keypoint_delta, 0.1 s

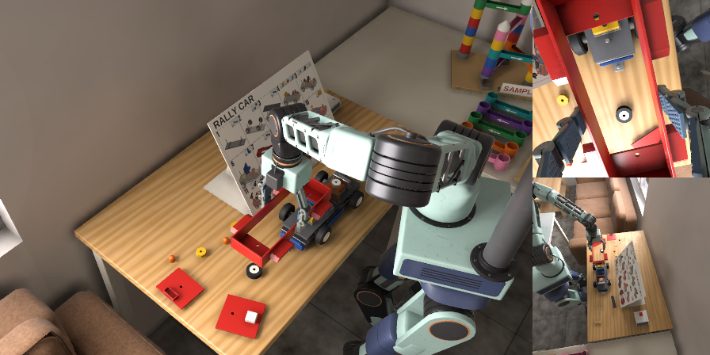R 51 975 808, -1 100 -1, 77 0 -63, 91. Base. Camera 1138, 1 73 69, 100 -1 0

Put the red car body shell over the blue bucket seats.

R538498544510500496494500508
